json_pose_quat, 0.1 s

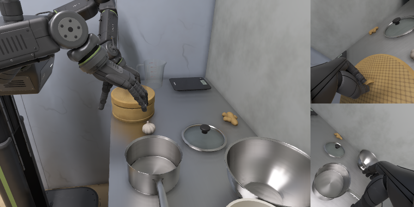R 403 -401 296, 0 0 -100, 100 0 0, 81, tips 13 -10 103, 18 89 104, 3 90 105, -11 90 102, -24 88 86. L 454 54 119, 2 -3 -100, -98 -17 -2, 1, tips 13 -32 104, 14 -46 106, 3 -46 105, -11 -41 103, -23 -41 92. Camera 405 -885 570, 14 86 -49, 99 -15 2
{"right": {"position": [0.403, -0.401, 0.296], "rotation": [0.002, -0.707, -0.708, 0.000], "gripper": 0.081, "thumb": [0.013, -0.010, 0.103], "index": [0.018, 0.089, 0.104], "middle": [0.003, 0.090, 0.105], "ring": [-0.011, 0.090, 0.102], "little": [-0.024, 0.088, 0.086]}, "left": {"position": [0.454, 0.054, 0.119], "rotation": [0.006, 0.765, -0.643, 0.019], "gripper": 0.001, "thumb": [0.013, -0.032, 0.104], "index": [0.014, -0.046, 0.106], "middle": [0.003, -0.046, 0.105], "ring": [-0.011, -0.041, 0.103], "little": [-0.023, -0.041, 0.092]}}

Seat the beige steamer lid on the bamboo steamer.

{"right": {"position": [0.403, -0.402, 0.296], "rotation": [0.001, -0.707, -0.707, 0.000]}, "left": {"position": [0.454, 0.054, 0.116], "rotation": [0.006, 0.765, -0.643, 0.020], "gripper": 0.000, "thumb": [0.012, -0.034, 0.103], "index": [0.015, -0.044, 0.105], "little": [-0.023, -0.042, 0.092]}}
